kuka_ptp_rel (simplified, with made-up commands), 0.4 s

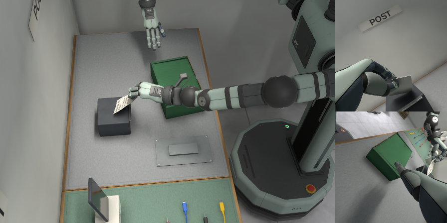R joints 106 16 23 28 -9 -86 -93, 632 -242 918, 0 -17 -99, -7 98 -17, 24, tips 47 87 63, 23 119 84, 3 128 86, -15 122 82. L joints 114 23 35 83 -13 27 -31, 718 87 949, 56 -44 -71, -78 0 -62, 0, tips 12 -37 103, 17 -44 105, 3 -50 104, -10 -53 102. Torso joints 642. Base. Camera 717 939 1935, -8 -61 -79, -99 12 1

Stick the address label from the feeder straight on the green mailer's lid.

R: PTP_REL {A1 -0.13, A2 -0.07, A3 0.05, A4 -0.23, A5 0.06, A6 -0.10, A7 -0.03}
L: PTP_REL {A1 6.75, A2 -0.90, A3 7.07, A4 17.79, A5 14.02, A6 19.26, A7 7.76}
L: GRIP(0.5)
L: SET_thumb({thumb_x 0.4, thumb_y 1.0, thumb_z 0.5})
L: SET_index({index_x 0.4, index_y -0.3, index_z 1.1})
